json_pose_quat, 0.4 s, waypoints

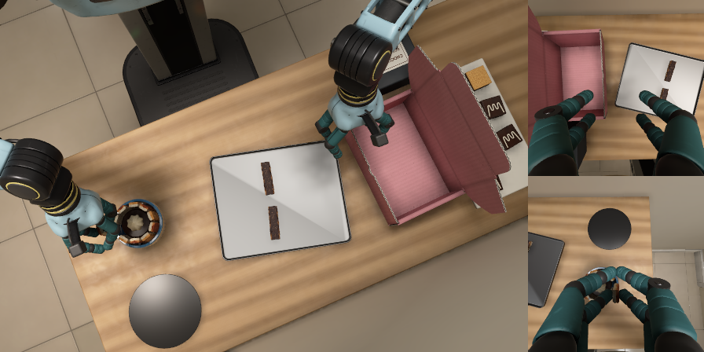R 461 -239 169, 44 1 -90, 4 -100 1, 0, tips 19 -6 130, 19 7 130, -19 11 132, -19 -11 132. L 457 237 185, 34 0 -94, 1 -100 0, 60, tips 19 38 131, 19 -38 131, -19 -38 131, -19 37 131. Base. Camera 572 14 1060, -12 6 -99, 36 93 1
{"right": {"position": [0.461, -0.239, 0.169], "rotation": [0.001, -0.974, -0.018, -0.227], "gripper": 0.000, "thumb": [0.019, -0.006, 0.130], "index": [0.019, 0.007, 0.130], "middle": [-0.019, 0.011, 0.132], "ring": [-0.019, -0.011, 0.132]}, "left": {"position": [0.457, 0.237, 0.185], "rotation": [0.000, 0.985, 0.004, 0.171], "gripper": 0.060, "thumb": [0.019, 0.038, 0.131], "index": [0.019, -0.038, 0.131], "middle": [-0.019, -0.038, 0.131], "ring": [-0.019, 0.037, 0.131]}, "base": [0.000, 0.000, 0.000]}

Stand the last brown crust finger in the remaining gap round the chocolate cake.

{"right": {"position": [0.462, -0.239, 0.144], "rotation": [0.004, -0.974, -0.013, -0.228], "thumb": [0.019, -0.004, 0.130], "index": [0.019, 0.004, 0.129], "middle": [-0.019, 0.004, 0.130], "ring": [-0.019, -0.005, 0.130]}, "left": {"ring": [-0.019, 0.038, 0.131]}}
